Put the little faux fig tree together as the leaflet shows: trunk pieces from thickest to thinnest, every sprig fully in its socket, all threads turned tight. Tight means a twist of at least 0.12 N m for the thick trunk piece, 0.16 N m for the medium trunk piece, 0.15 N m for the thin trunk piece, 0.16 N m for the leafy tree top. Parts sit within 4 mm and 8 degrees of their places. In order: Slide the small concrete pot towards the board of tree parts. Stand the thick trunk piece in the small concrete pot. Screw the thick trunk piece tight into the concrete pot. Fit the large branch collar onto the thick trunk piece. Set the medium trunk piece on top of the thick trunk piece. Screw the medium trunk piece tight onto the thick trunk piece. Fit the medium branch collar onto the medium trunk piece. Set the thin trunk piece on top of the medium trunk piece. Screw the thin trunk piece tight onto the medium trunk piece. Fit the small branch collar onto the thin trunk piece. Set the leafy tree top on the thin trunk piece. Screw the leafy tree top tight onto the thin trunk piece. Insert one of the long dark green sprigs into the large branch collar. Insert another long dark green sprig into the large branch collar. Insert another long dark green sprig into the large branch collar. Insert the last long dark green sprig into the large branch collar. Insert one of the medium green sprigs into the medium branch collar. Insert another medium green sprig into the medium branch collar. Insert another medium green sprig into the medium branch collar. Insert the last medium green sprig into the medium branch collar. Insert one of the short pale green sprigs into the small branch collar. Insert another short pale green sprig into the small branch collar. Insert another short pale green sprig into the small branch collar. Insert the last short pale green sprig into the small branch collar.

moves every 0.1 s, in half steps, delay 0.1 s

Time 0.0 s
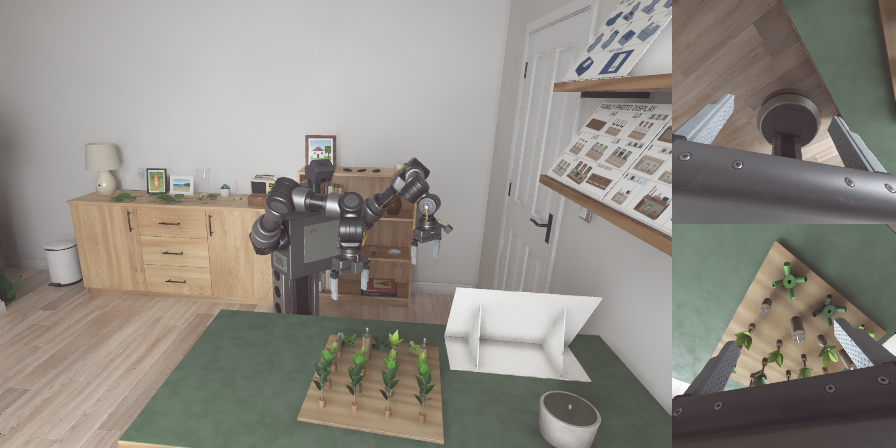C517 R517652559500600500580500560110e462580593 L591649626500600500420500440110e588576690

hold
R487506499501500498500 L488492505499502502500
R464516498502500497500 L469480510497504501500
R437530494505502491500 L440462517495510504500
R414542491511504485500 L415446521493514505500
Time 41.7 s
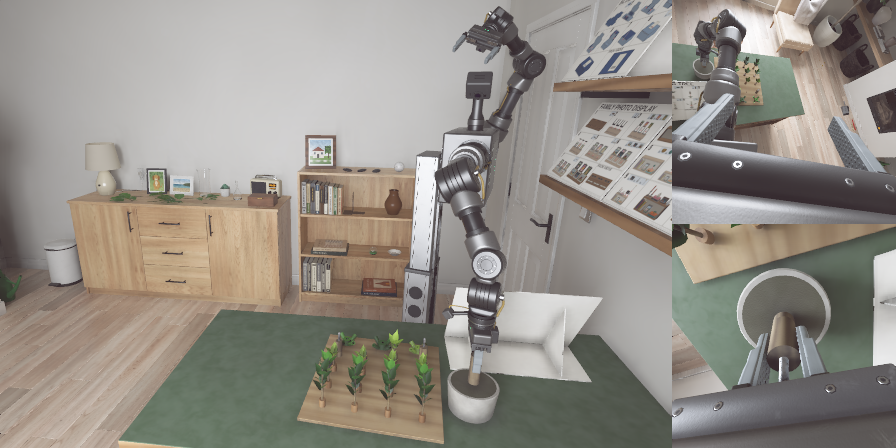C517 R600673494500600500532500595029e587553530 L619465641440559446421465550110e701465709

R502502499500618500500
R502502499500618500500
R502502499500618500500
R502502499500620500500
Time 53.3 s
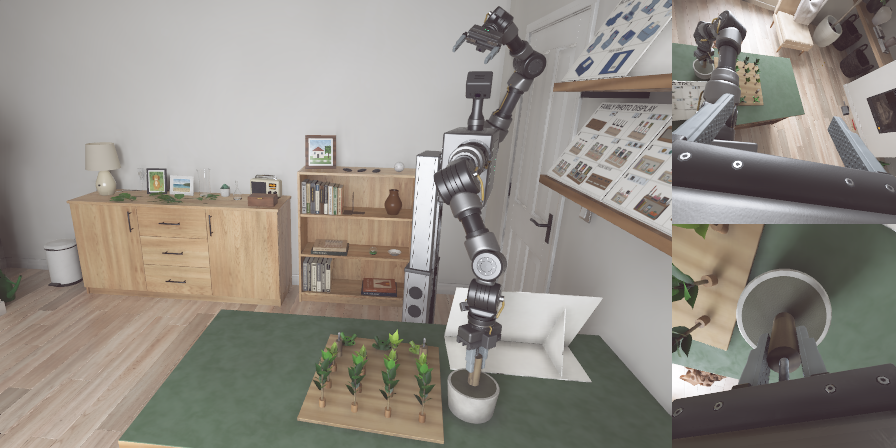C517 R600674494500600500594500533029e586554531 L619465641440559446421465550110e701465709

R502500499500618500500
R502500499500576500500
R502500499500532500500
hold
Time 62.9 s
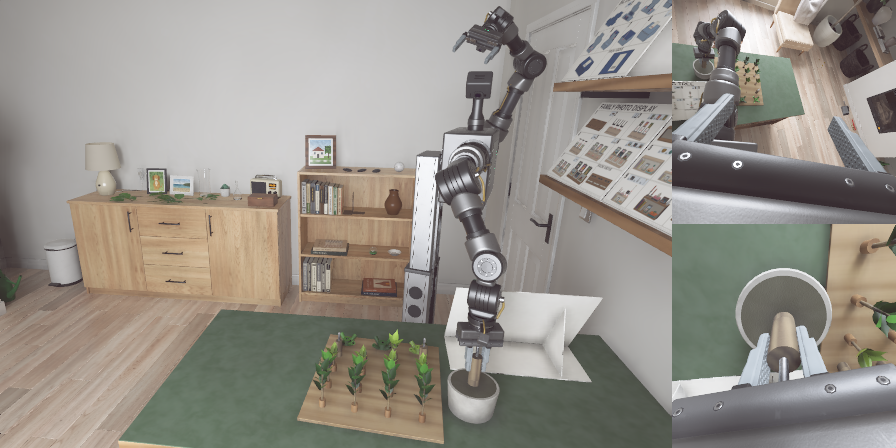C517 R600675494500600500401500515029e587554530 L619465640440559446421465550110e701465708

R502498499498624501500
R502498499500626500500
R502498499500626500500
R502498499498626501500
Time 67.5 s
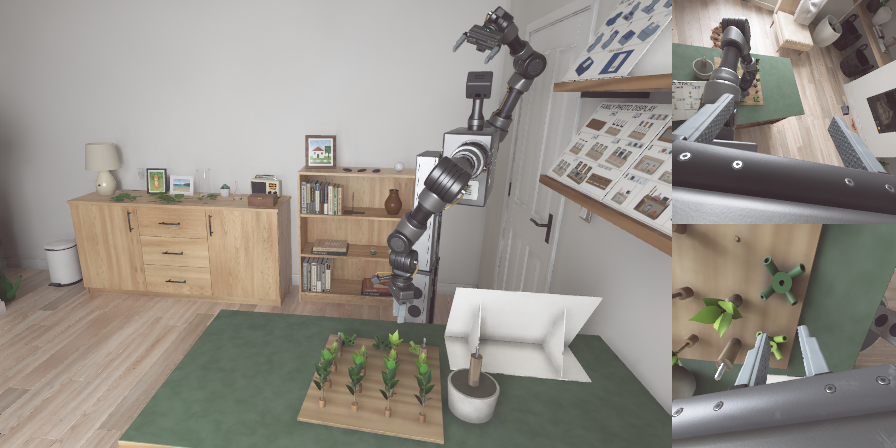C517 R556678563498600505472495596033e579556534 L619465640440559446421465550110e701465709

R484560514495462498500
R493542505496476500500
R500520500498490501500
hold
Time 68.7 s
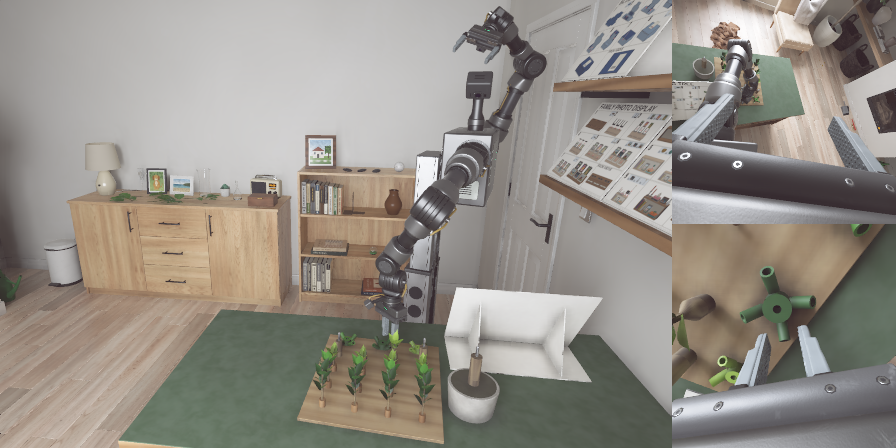C517 R552698567500600500444500583033e573576540 L619465640440559446421465550110e701465709

R500514500
R501504502
hold
R500498500500502500467
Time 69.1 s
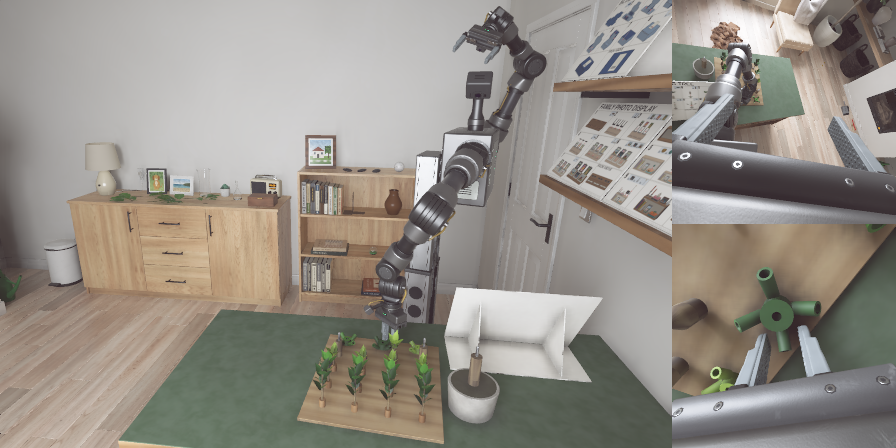C517 R552702567500600500444500583033e573579542 L619465640440559446421465550110e701465709

hold
R500500500500500500500
hold
hold
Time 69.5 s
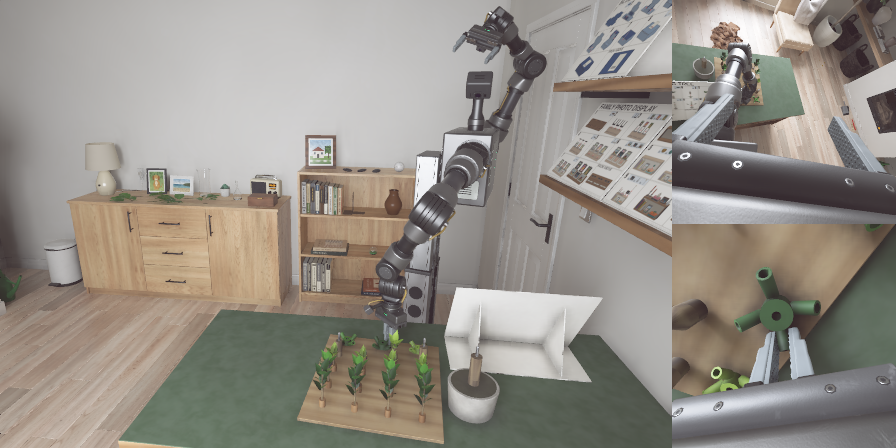C517 R552702567500600500445500584012e573579542 L619465640440559446421465550110e701465709

hold
R500478500
R503454501
R506426500500494500500
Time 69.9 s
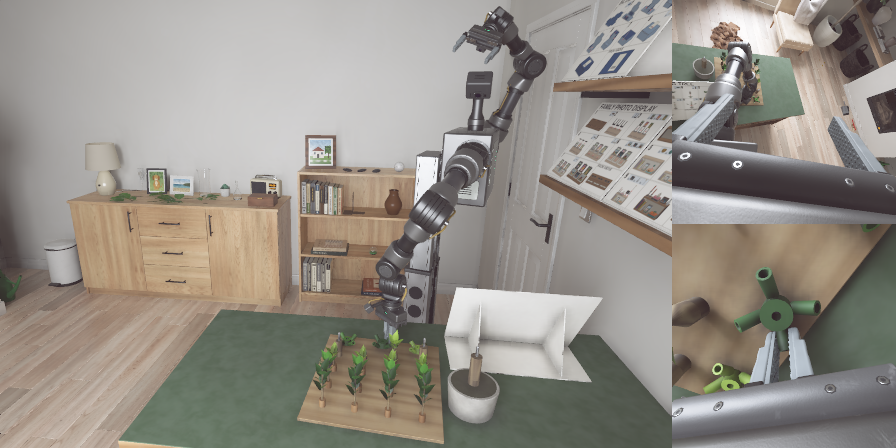C517 R552699567500600500445500583012e573578541 L619465640440559446421465550110e701465709

R514410503501488497500
R533396496505478496500
R552392485507470495500
R564402461507462495500
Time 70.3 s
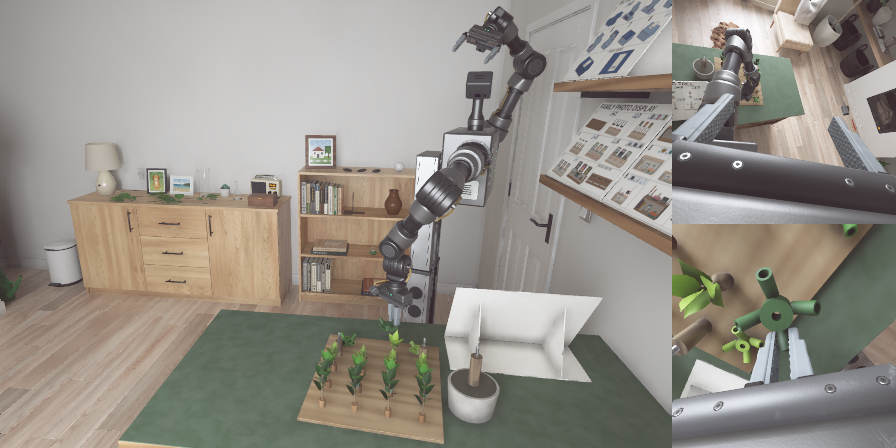C517 R557680566501600502436499577012e576563536 L619465641440559446421465550110e701465709

R568416436507458495500
R564432414507456497500
R559442401506456498500
R553450391502458499500
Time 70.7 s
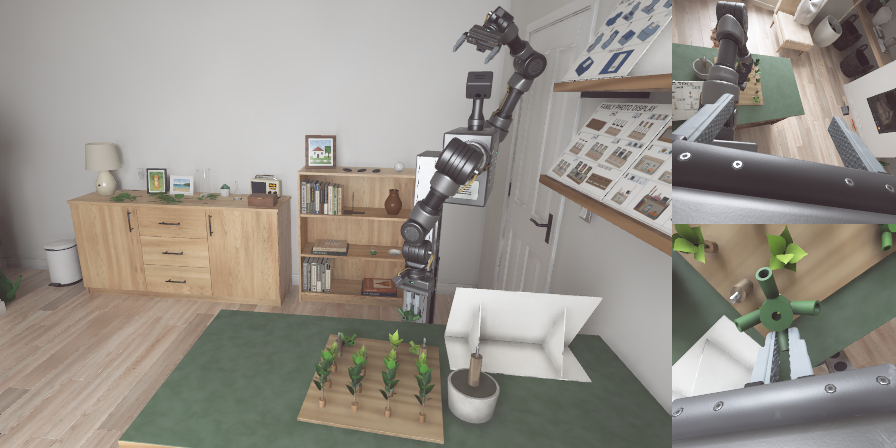C517 R570664553502600506416498555012e586540531 L619465640440559446421465550110e701465709

R550456388500460500500
R550460388498462501500
R552462387497462499500
R555462390496460500500
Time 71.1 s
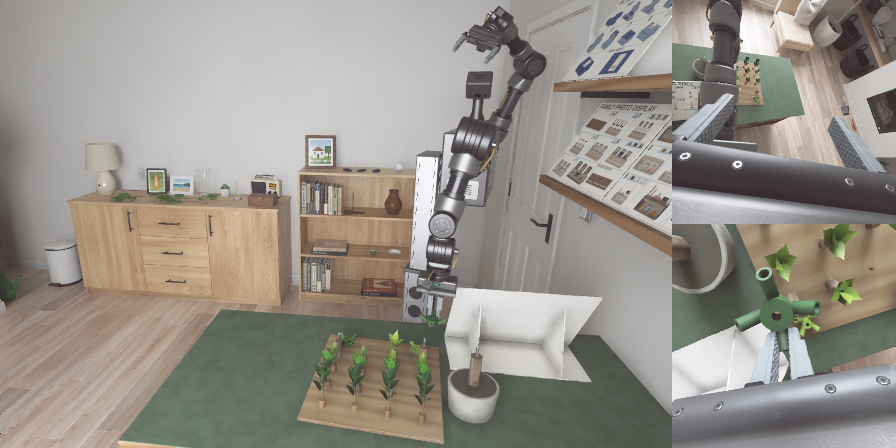C517 R580655530500600507404498529012e595525532 L619465640440559446421465550110e701465709

R559462390494458500500e542476497
R565470399491456499500e541486495
R566482414493458498500e534498494
R551504443493468498500e520514490
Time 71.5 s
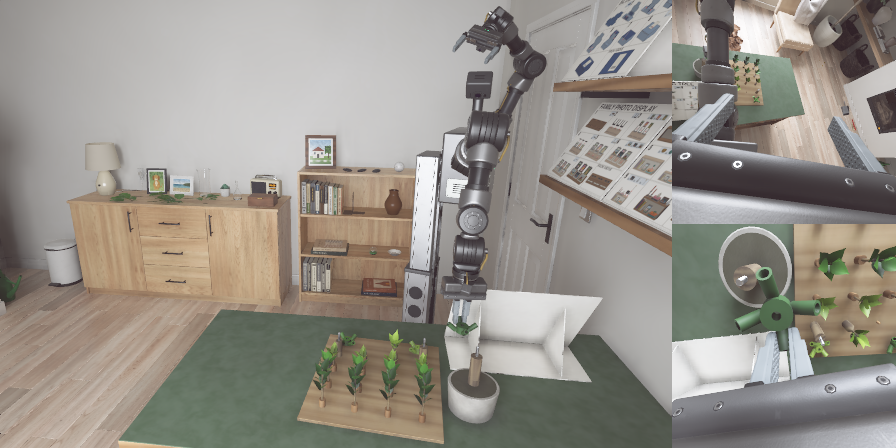C517 R593649508499600503400499499012e602520531 L619465640440559446421465550110e701465709

R532522467495478498500
R513524489497488499500
hold
R500500500
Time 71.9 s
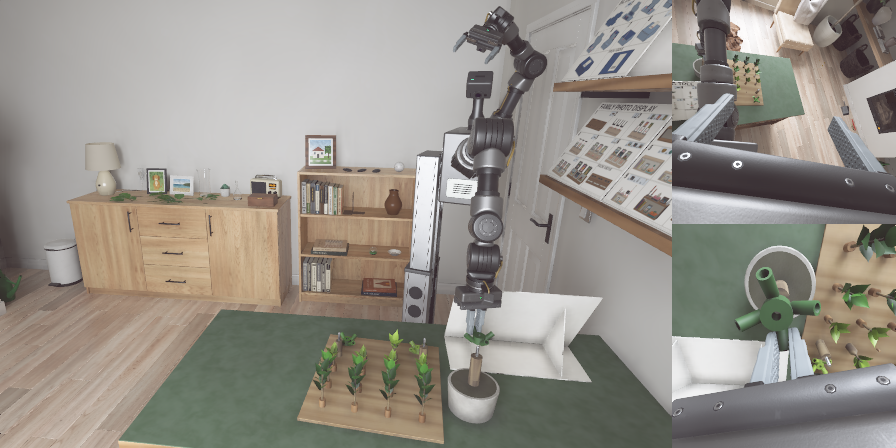C517 R599652502500600500401500485012e605524529 L619465640440559446421465550110e702465708

hold
hold
hold
R500504500
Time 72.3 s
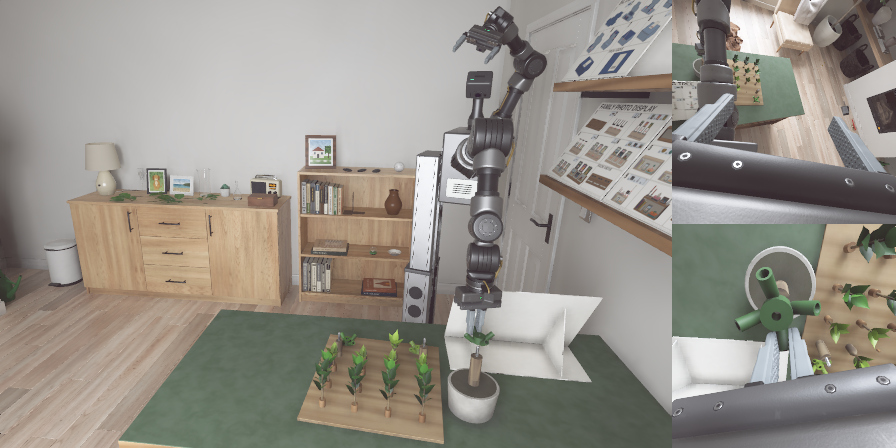C517 R599652502500600500401500485012e605524529 L619465641440559446421465550110e702465708

R500508500
R500510500
R500512500
R501510502
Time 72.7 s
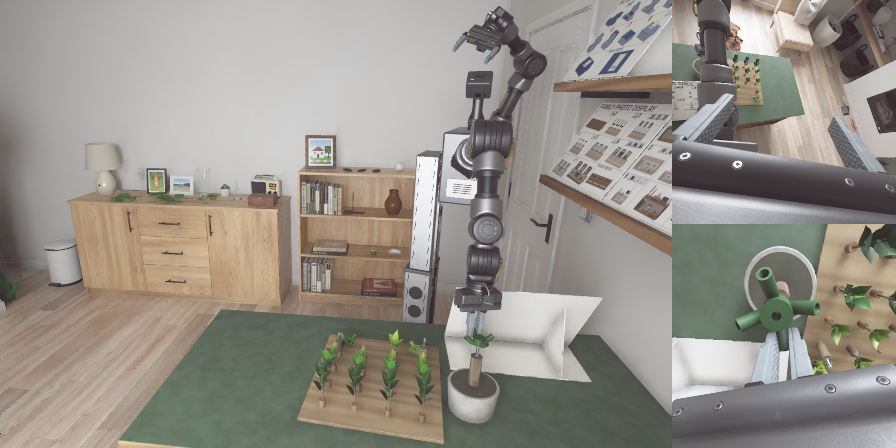C517 R599653502500600500401500485012e605525529 L619465640440559446421465550110e702465708

R501510502
R500510500
R500512500
hold
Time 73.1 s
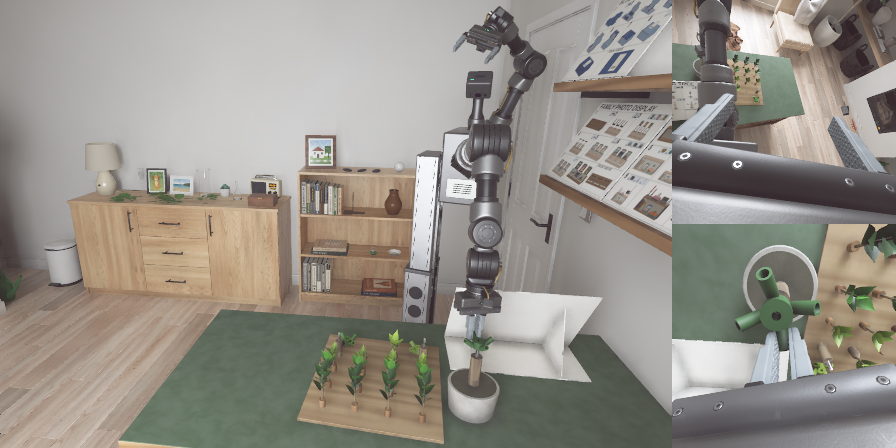C517 R599656502500600500401500485012e604528529 L619465640440559446421465550110e702465708

hold
hold
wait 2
R500512500
R500522500502502499500
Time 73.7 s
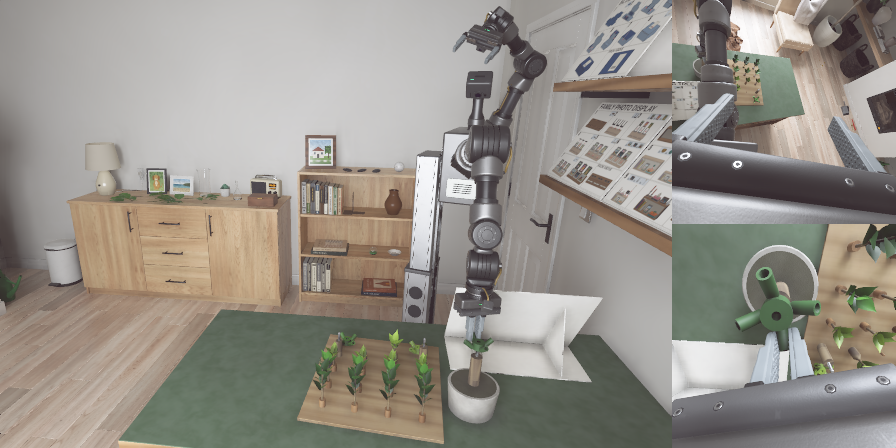C517 R599657502500600500401500485012e603528528 L619465641440559446421465550110e702465708

R498526501
R500520500500500500500
R500514500
R501508502500500500515
